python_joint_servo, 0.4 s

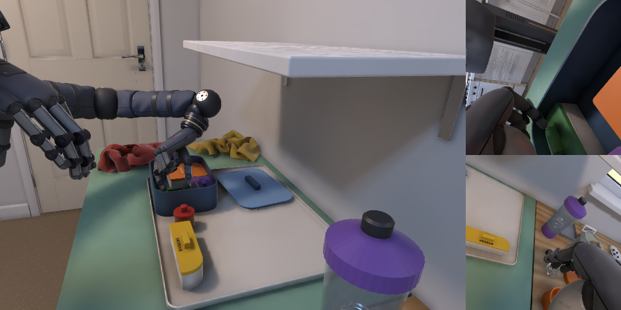R joints 119 18 -82 125 87 -99 106, 373 7 255, 0 0 -100, 100 0 0, 96, tips 15 -12 123, 21 106 124, 4 106 125, -13 107 122, -28 104 102. L joints 61 61 -56 83 122 -107 -141, 463 317 70, 19 -46 -87, 93 38 0, 25, tips 15 -18 124, 16 -71 126, 7 -45 63, -10 -42 56, -22 -41 51. Torso joints 538. Camera 634 -342 412, -4 93 -36, 100 6 3
right.servo_j([2.085, 0.316, -1.434, 2.175, 1.522, -1.719, 1.848])
right.gripper.move(0.096)
right.move_thumb(0.015, -0.012, 0.123)
right.move_index(0.021, 0.106, 0.124)
right.move_middle(0.004, 0.106, 0.125)
right.move_ring(-0.013, 0.107, 0.122)
right.move_little(-0.028, 0.104, 0.102)
left.servo_j([1.067, 1.069, -0.983, 1.452, 2.123, -1.860, -2.465])
left.gripper.move(0.025)
left.move_thumb(0.015, -0.018, 0.124)
left.move_index(0.016, -0.071, 0.126)
left.move_middle(0.007, -0.045, 0.063)
left.move_ring(-0.010, -0.042, 0.056)
left.move_little(-0.022, -0.041, 0.051)
torso.move(0.538)

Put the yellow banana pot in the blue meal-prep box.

left.servo_j([1.093, 1.076, -0.963, 1.515, 2.139, -1.793, -2.266])
left.gripper.move(0.040)
left.move_thumb(0.015, -0.009, 0.124)
left.move_index(0.016, -0.084, 0.126)
left.move_middle(0.007, -0.044, 0.072)
left.move_ring(-0.010, -0.040, 0.062)
left.move_little(-0.021, -0.039, 0.055)
